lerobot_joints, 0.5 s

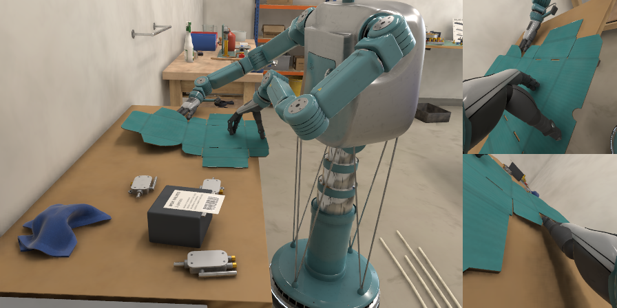R joints 39 52 -51 61 136 -42 -92, 533 -346 807, 25 28 -93, 60 71 37, 29, tips 55 104 74, 26 143 97, 5 153 103. L joints 56 12 -87 113 23 -79 55, 340 -82 869, -3 2 -100, -74 67 4, 96, tips 15 12 123, 21 -105 124, 4 -106 125. Torso joints 333. Base. Camera 700 1126 1331, -22 -89 -40, -97 23 2
{"right_j1.pos": 39.1, "right_j2.pos": 52.4, "right_j3.pos": -51.3, "right_j4.pos": 61.0, "right_j5.pos": 135.6, "right_j6.pos": -42.1, "right_j7.pos": -92.2, "right_grip.pos": 30, "right_thumb_x.pos": 54.9, "right_thumb_y.pos": 104.3, "right_thumb_z.pos": 74.5, "right_index_x.pos": 26.5, "right_index_y.pos": 143.4, "right_index_z.pos": 97.4, "right_middle_x.pos": 4.5, "right_middle_y.pos": 152.7, "right_middle_z.pos": 102.6, "left_j1.pos": 56.0, "left_j2.pos": 11.6, "left_j3.pos": -86.9, "left_j4.pos": 112.8, "left_j5.pos": 23.1, "left_j6.pos": -78.9, "left_j7.pos": 55.0, "left_grip.pos": 100, "left_thumb_x.pos": 14.8, "left_thumb_y.pos": 11.9, "left_thumb_z.pos": 123.1, "left_index_x.pos": 20.8, "left_index_y.pos": -105.5, "left_index_z.pos": 123.9, "left_middle_x.pos": 4.3, "left_middle_y.pos": -106.0, "left_middle_z.pos": 124.8, "t1.pos": 333.1, "forward.pos": 0.0, "left.pos": 0.0, "turn_left.pos": 0.0}

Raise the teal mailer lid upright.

{"right_j1.pos": 44.4, "right_j2.pos": 52.9, "right_j3.pos": -53.4, "right_j4.pos": 60.5, "right_j5.pos": 132.3, "right_j6.pos": -46.4, "right_j7.pos": -88.3, "right_grip.pos": 31, "right_thumb_x.pos": 57.1, "right_thumb_y.pos": 103.3, "right_thumb_z.pos": 74.2, "right_index_x.pos": 27.5, "right_index_y.pos": 144.1, "right_index_z.pos": 95.6, "right_middle_x.pos": 3.6, "right_middle_y.pos": 153.7, "right_middle_z.pos": 101.6, "left_j1.pos": 55.9, "left_j2.pos": 11.5, "left_j3.pos": -87.0, "left_j4.pos": 112.1, "left_j5.pos": 23.9, "left_j6.pos": -78.7, "left_j7.pos": 54.6, "left_grip.pos": 100, "left_thumb_x.pos": 15.0, "left_thumb_y.pos": 11.9, "left_thumb_z.pos": 123.3, "left_index_x.pos": 20.8, "left_index_y.pos": -105.4, "left_index_z.pos": 123.9, "left_middle_x.pos": 4.4, "left_middle_y.pos": -106.4, "left_middle_z.pos": 125.4, "t1.pos": 332.9, "forward.pos": 0.0, "left.pos": 0.0, "turn_left.pos": 0.0}
